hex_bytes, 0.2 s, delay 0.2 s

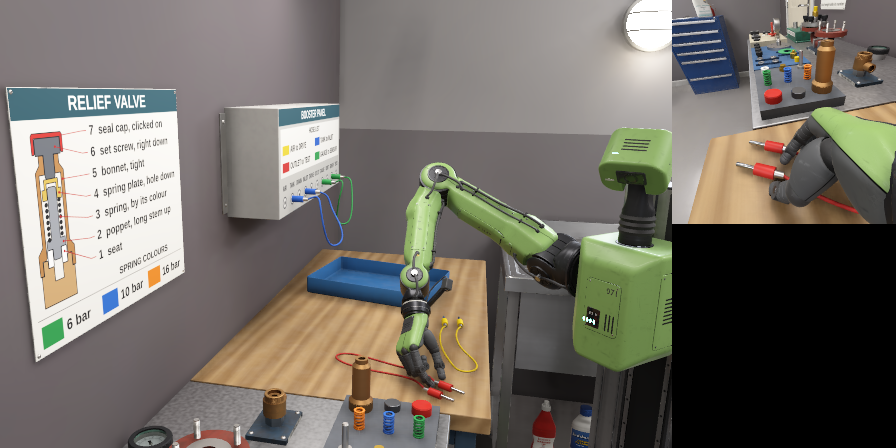R 213 580 1133, 46 82 -34, -66 6 -74, 14, tips 15 27 125, 15 68 126, 6 43 74, -10 40 66. Base. Camera 599, 0 22 98, 100 -1 0

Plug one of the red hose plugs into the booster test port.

8008008007EB7FD7F6DBF800800800800800800800800800800800800800800800
